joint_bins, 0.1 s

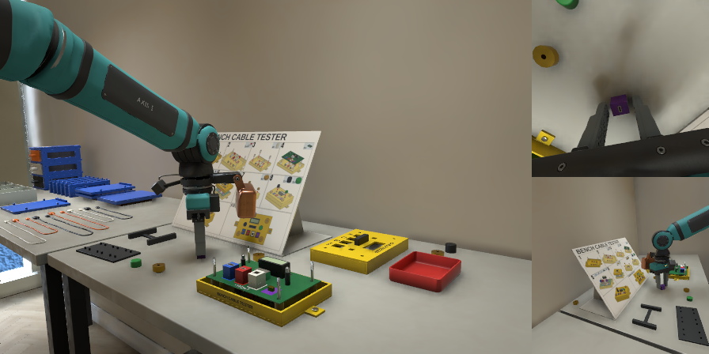R joints -27 -2 114 0 68 56, 553 250 24, 0 0 -100, 49 87 0, 34. Camera 160 -493 281, 61 78 -13, 79 -62 -3

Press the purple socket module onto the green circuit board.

128 128 128 128 128 128 23
